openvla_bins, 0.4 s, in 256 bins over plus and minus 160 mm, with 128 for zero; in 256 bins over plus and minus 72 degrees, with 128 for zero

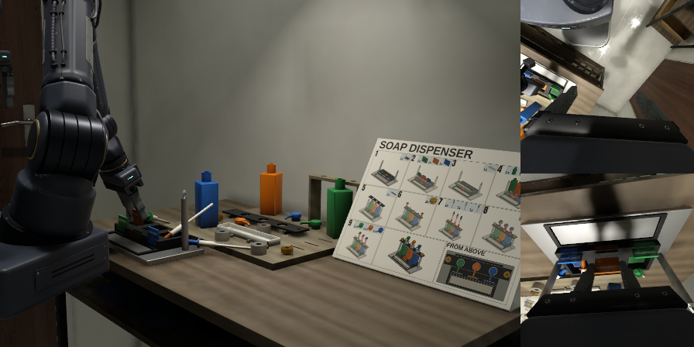R -294 94 1454, 32 86 41, -64 -12 76, 45. L -642 -168 1437, -1 99 16, -93 -6 37, 110. Base. Camera 1192, 0 -99 -16

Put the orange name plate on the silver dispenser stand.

127 136 130 129 128 128 95 128 128 128 128 128 128 255 128 128 128
